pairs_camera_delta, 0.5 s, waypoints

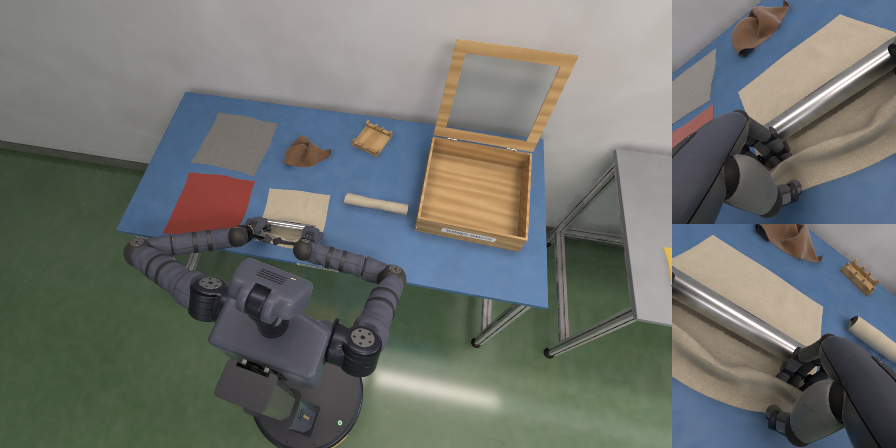R -112 74 1637, -6 42 91, 22 -88 42, 25, tips 16 29 123, 21 67 125, 4 71 124, -12 67 121, -28 70 109. L -277 45 1659, 14 46 88, -22 88 -43, 17, tips 15 -31 124, 21 -62 125, 4 -63 125, -13 -60 122, -28 -62 110. Base. Camera 2341, -4 -47 -88

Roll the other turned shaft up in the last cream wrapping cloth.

R: position x=+0 y=+2 z=+3 rotation rx=-0.4 ry=+0.0 rz=+0.0 grip=-9 thumb thumb_x=+0 thumb_y=+4 thumb_z=-1 index index_x=+0 index_y=-4 index_z=-1 middle middle_x=+0 middle_y=-5 middle_z=+0 ring ring_x=+0 ring_y=-5 ring_z=+0 little little_x=+0 little_y=-5 little_z=+0 | L: position x=-1 y=+2 z=+3 rotation rx=-0.3 ry=-0.1 rz=+0.0 grip=-14 thumb thumb_x=+1 thumb_y=-10 thumb_z=-3 index index_x=+0 index_y=+6 index_z=-2 middle middle_x=+0 middle_y=+2 middle_z=-1 ring ring_x=+0 ring_y=+4 ring_z=+0 little little_x=+0 little_y=+4 little_z=+0 | base forward=+0 left=+0 turn_left=+0.0
